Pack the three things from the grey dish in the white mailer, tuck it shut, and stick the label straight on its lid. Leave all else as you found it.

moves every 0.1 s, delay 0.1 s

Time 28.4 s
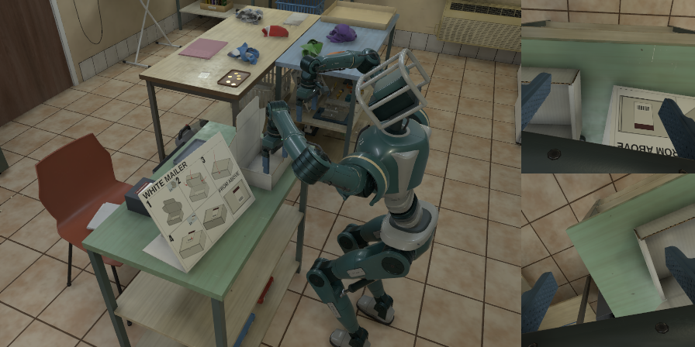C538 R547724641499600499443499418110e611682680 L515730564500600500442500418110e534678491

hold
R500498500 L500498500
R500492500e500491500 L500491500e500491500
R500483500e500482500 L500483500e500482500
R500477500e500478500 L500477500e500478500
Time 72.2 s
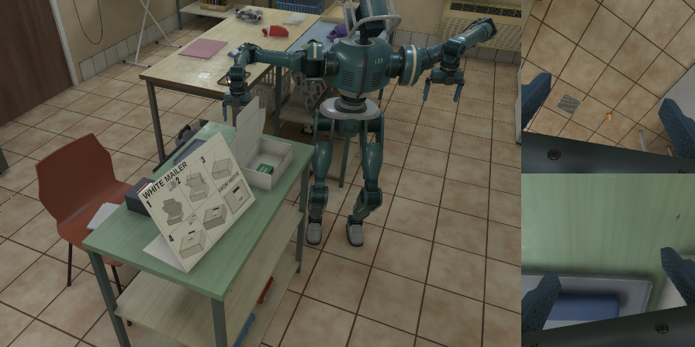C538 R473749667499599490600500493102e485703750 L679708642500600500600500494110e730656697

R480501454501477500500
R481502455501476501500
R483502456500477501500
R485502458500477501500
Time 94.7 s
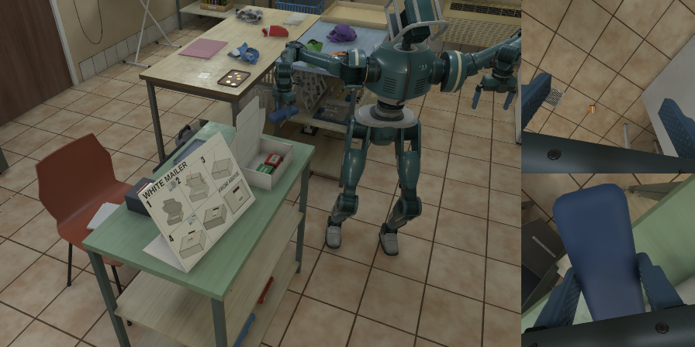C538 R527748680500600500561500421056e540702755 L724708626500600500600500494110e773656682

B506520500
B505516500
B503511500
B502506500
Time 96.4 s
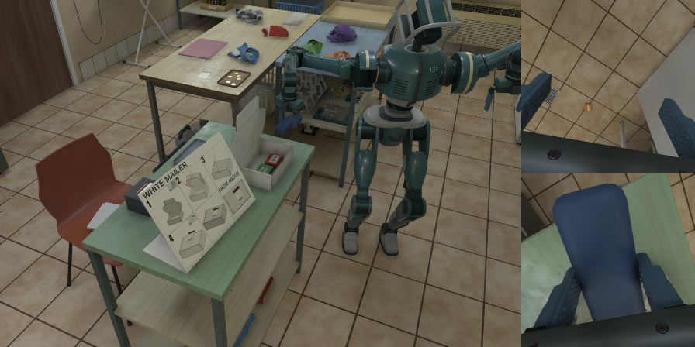C538 R528747654500600500582500443056e537701726 L733708623500600500600500494110e784656678

R478500455500491501500
R477501454500493501500
R477501455499495501500
R476502455499497501500
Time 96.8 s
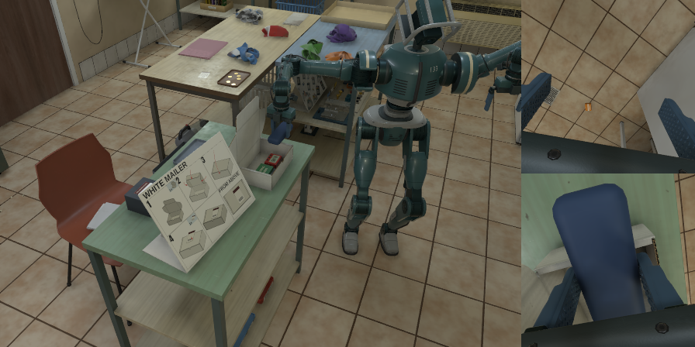C538 R520747636501600501589500454056e533702710 L733708623500600500600500494110e784656678

R476504457499497501500
R478509460499497501500
R485521474
R492531489
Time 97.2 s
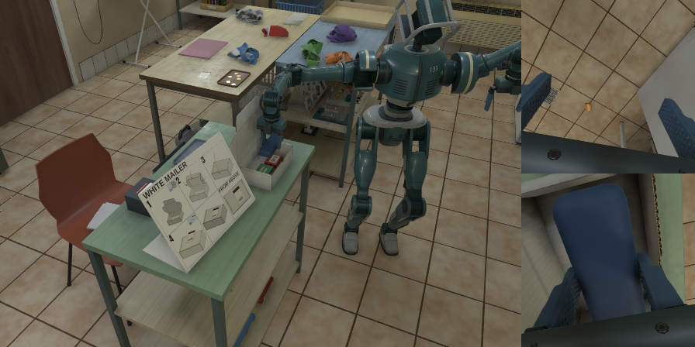C538 R510750617501600500591499459056e534703688 L733708623500600500600500494110e784656678

R497530498
R499525500500500501500
R500521500
R500519500500500500512
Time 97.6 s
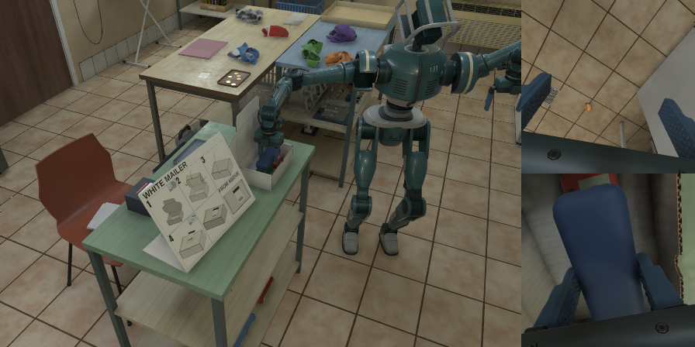C538 R508762614500600500591500459056e535706685 L733708623500600500600500494110e784656678

R500511501
hold
hold
hold
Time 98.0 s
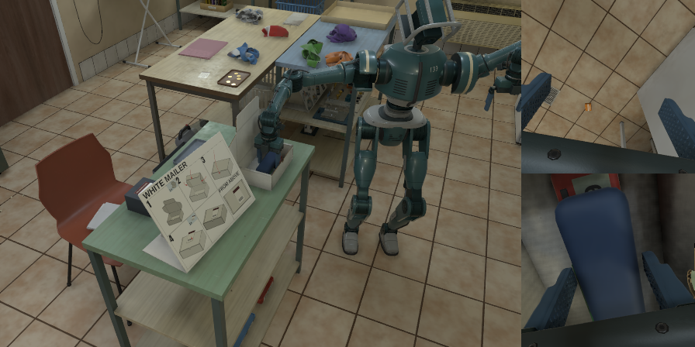C538 R508768614500600500591500459068e535707685 L733708623500600500600500494110e784656678

hold
R504499509
R509498519
R513496525
R514496527
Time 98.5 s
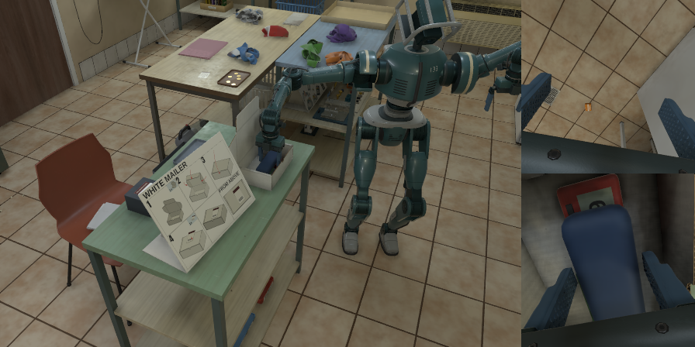C538 R510767618500600500591500459068e534706690 L733708623500600500600500494110e784656678

R514497527
R513497526
R511498522
R509499516
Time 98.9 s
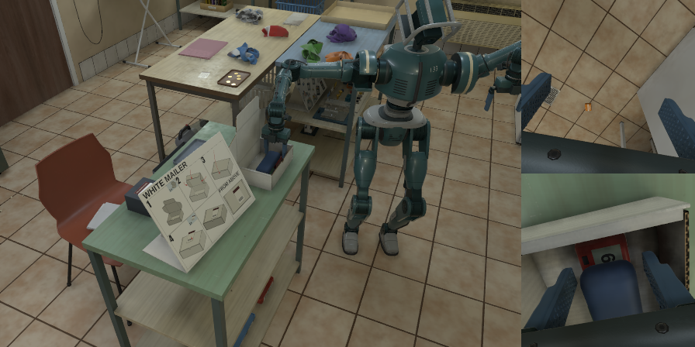C538 R516765630499600500591501459068e533702704 L733708623500600500600500494110e784656678

R509500512
R510500510e500500511
R511500509500500499500e501501510
R511500509e501500509
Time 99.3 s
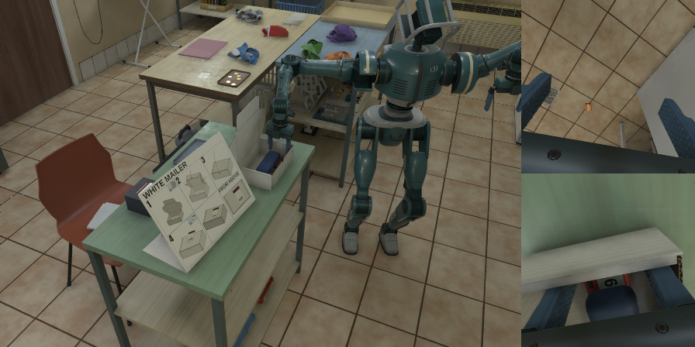C538 R520765636499600500591501459068e533701710 L733708623500600500600500494110e784656678

R512500509
R512500508
R512500508
R511500507
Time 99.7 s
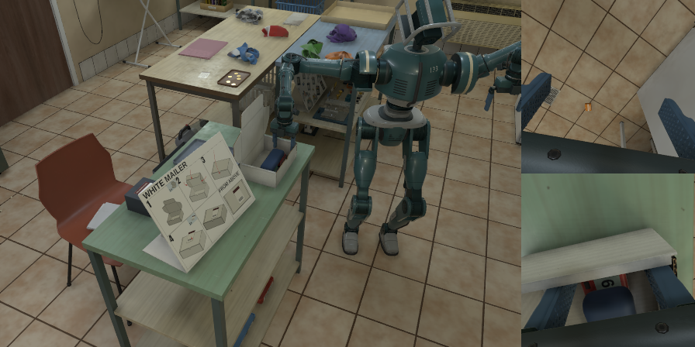C538 R525765640500600499591500459068e534700715 L733708623500600500600500494110e784656678

R506500505
R502500502
hold
hold
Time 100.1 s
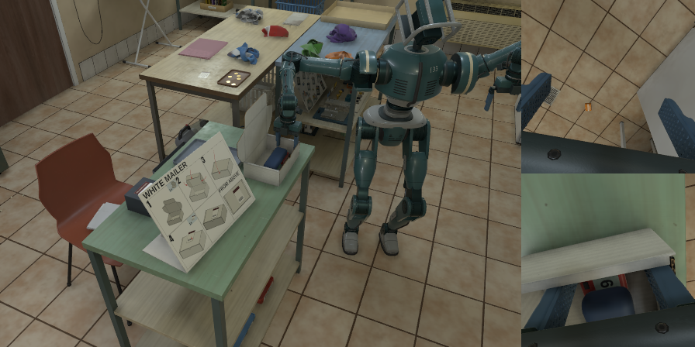C538 R528765642500600500591500459068e534700717 L733708623500600500600500494110e784656678

R498491497
R496480495
R498470495
R502463496500499500488
